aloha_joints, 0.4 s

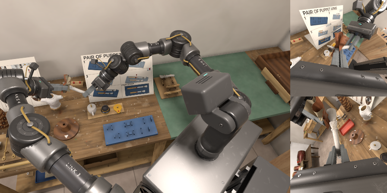R joints 93 25 -90 96 -36 1 -45, 612 37 303, 28 77 -57, 57 -61 -55, 14. L joints 103 12 -109 35 -63 74 47, 675 100 348, -16 -81 -57, -98 5 21, 2. Torso joints 739. Base. Camera 49 292 1047, 38 -47 -80, -73 -68 5
[1.791, 0.216, -1.911, 0.611, -1.096, 1.291, 0.815, 0.02, 1.622, 0.435, -1.573, 1.670, -0.625, 0.021, -0.793, 0.12, 0.739, 0.000, 0.000, 0.000]

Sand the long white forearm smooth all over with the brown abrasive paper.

[1.799, 0.197, -1.961, 0.576, -1.051, 1.342, 0.845, 0.00, 1.620, 0.437, -1.573, 1.672, -0.619, 0.024, -0.803, 0.00, 0.739, 0.000, 0.000, 0.000]
